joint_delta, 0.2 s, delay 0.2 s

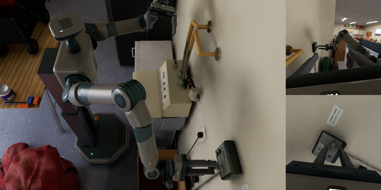R joints 134 20 137 102 138 79 103, 722 -616 1388, 100 -1 0, -1 -36 -93, 45. L joints 75 29 -24 106 -62 66 -1, 528 30 1592, -7 -100 -7, -97 5 22, 128. Torso joints 878. Camera 425 -829 2288, 0 55 -84, 100 -1 0

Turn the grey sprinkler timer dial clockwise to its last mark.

R553521435617444590451500 L500500500499500500500500
